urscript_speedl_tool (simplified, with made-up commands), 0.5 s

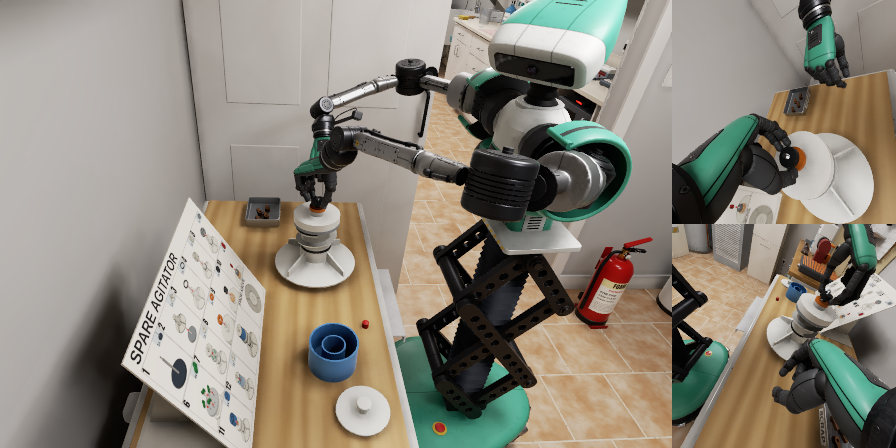R 32 612 1119, 21 98 -2, -9 0 -100, 8, tips 15 30 124, 15 63 125, 6 43 74, -10 40 66, -22 39 60. L -12 536 903, 0 100 -1, 69 0 -72, 33, tips 15 -23 124, 24 -71 125, 6 -71 125, -10 -40 63, -21 -38 56. Base. Camera 751, 3 56 83, 100 -6 0

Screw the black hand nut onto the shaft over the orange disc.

right: speedl(in_tool([0.000, 0.000, 0.000, 0.00, 0.00, 0.00]), a=5)
right: rq_move(233)
right: set_thumb([0.000, 0.000, 0.000])
right: set_index([0.000, 0.000, 0.000])
right: set_middle([0.000, 0.000, 0.000])
right: set_ring([0.000, 0.000, 0.000])
right: set_little([0.000, 0.000, 0.000])
left: speedl(in_tool([0.002, -0.001, 0.000, 0.00, 0.01, -1.80]), a=5)
left: rq_move(165)
left: set_thumb([0.000, 0.000, 0.000])
left: set_index([0.000, -0.003, 0.000])
left: set_middle([0.000, 0.000, 0.000])
left: set_ring([0.000, 0.001, 0.003])
left: set_little([-0.001, -0.001, 0.003])
set_base([0.000, 0.000, 0.000])
